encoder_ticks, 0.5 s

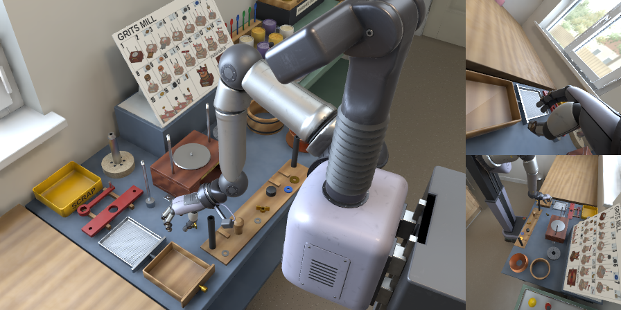R joints 114 14 4 121 -31 55 -14, 445 -97 851, 24 15 -96, 84 46 28, 26, tips 13 20 105, 20 58 105, 6 59 106, -9 34 55. Torso joints 827. Base. Camera -7 499 1795, 32 -65 -69, -90 -44 -1
3340,2211,2091,3430,1692,2672,1886,26,13,20,105,20,58,105,6,59,106,-9,34,55,827,0,0,2048

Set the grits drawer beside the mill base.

3180,2121,2342,3538,2229,3006,1794,27,13,20,105,20,59,105,6,59,106,-9,34,55,827,0,0,2048
